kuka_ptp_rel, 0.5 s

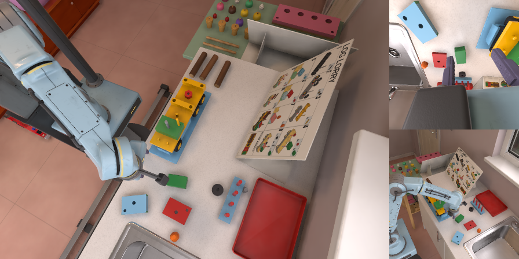R joints -2 16 -24 106 -12 71 118, 477 -129 145, -1 1 -100, -30 95 1, 63. Torso joints 484. Base. Camera 709 -151 769, -21 32 -92, 90 42 -6

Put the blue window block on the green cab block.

PTP_REL {A1 14.24, A2 9.82, A3 1.29, A4 -3.58, A5 6.79, A6 -6.71, A7 -23.87}
GRIP(66.8)
